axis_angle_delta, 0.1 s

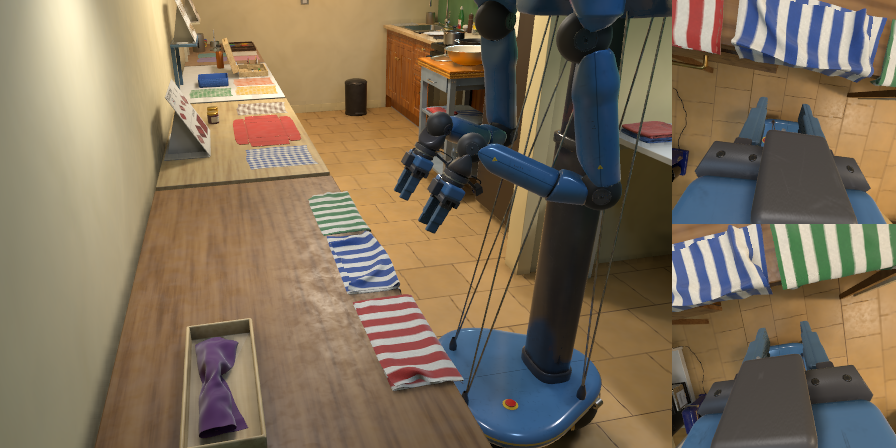R 376 -115 918, 47 0 -88, 0 -100 0, 46. L 376 110 917, 47 0 -88, 0 -100 0, 46. Base. Camera 867 1372 1540, -17 -89 -42, -98 20 -2

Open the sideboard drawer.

right position: 0.0 0.0 0.0
left position: 0.0 0.0 0.0
base: -1.8 4.4 0.0
